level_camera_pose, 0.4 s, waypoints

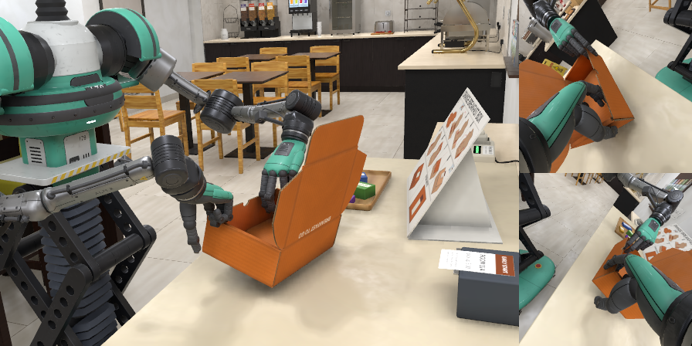R -122 396 942, 0 99 13, 38 -12 92, 58, tips 15 17 124, 24 96 124, 4 85 123, -10 40 69, -21 39 57. L 21 406 1134, 1 100 1, 52 -1 85, 49, tips 15 -12 125, 23 -77 125, 6 -77 125, -10 -40 65, -22 -40 57. Base. Camera 495, -2 28 96, 100 5 0
R469599486500599513538488592058t500500500i500500500m500500500r500500500l500500500 L505602534501600501552499585049t500500500i500500500m500500500r500500500l500500500 B500500500

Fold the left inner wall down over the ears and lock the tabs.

R478594481502599511551489586052i496493501m501495503r500500503l500500501 L505594534496599491543510590041t501493500i500502500m500502500r500499501l501501502
